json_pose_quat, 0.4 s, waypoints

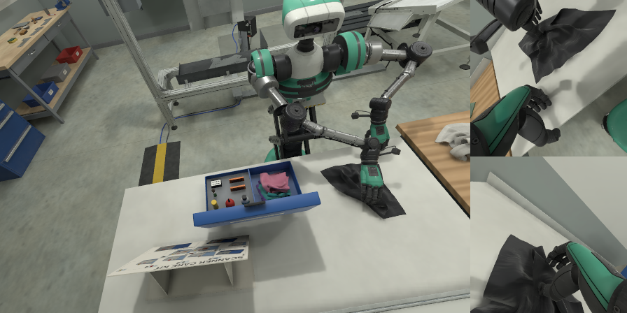R 607 133 885, 32 -8 -94, 92 -21 33, 42, tips 15 19 125, 21 76 125, 4 76 125, -13 77 122, -28 78 109. L 342 260 884, -28 11 -95, -96 5 28, 50, tips 15 -14 124, 21 -79 125, 4 -79 126, -13 -80 122, -27 -82 109. Base. Camera 974 -364 1781, -62 -4 -78, 12 98 -14
{"right": {"position": [0.607, 0.133, 0.885], "rotation": [0.132, 0.773, 0.613, 0.101], "gripper": 0.042, "thumb": [0.015, 0.019, 0.125], "index": [0.021, 0.076, 0.125], "middle": [0.004, 0.076, 0.125], "ring": [-0.013, 0.077, 0.122], "little": [-0.028, 0.078, 0.109]}, "left": {"position": [0.342, 0.260, 0.884], "rotation": [0.063, 0.675, -0.722, -0.138], "gripper": 0.050, "thumb": [0.015, -0.014, 0.124], "index": [0.021, -0.079, 0.125], "middle": [0.004, -0.079, 0.126], "ring": [-0.013, -0.080, 0.122], "little": [-0.027, -0.082, 0.109]}, "base": [0.000, 0.000, 0.000]}

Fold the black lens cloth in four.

{"right": {"position": [0.623, 0.123, 0.883], "rotation": [0.144, 0.756, 0.629, 0.113], "gripper": 0.044, "thumb": [0.014, 0.016, 0.125], "little": [-0.027, 0.079, 0.109]}, "left": {"thumb": [0.015, -0.015, 0.125], "index": [0.021, -0.078, 0.125], "middle": [0.004, -0.079, 0.125], "ring": [-0.013, -0.080, 0.121]}}
